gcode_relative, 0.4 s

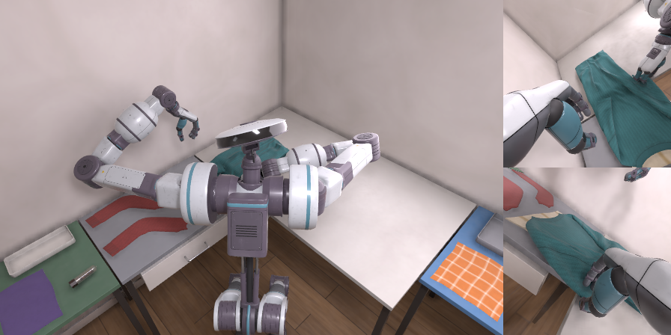R 434 58 23, 3 4 -100, 60 80 5, 26, tips 21 35 153, 29 81 155, 6 82 154. L 550 369 288, -17 17 -97, -72 65 24, 40, tips 21 -28 153, 30 -88 154, 6 -88 154. Base. Camera -788 -133 1292, 74 10 -66, 9 -99 -5

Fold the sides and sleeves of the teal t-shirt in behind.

T1 G91 G1 X0.0 Y0.0 Z0.0 A0.0 B0.0 C0.0 S10.3
T1 M100 (thumb) 0.2 6.1 0.0
T1 M100 (index) 0.0 -7.4 -0.3
T1 M100 (middle) 0.0 -5.7 0.3
T2 G91 G1 X0.0 Y0.0 Z0.0 A0.0 B0.0 C0.0 S40.2
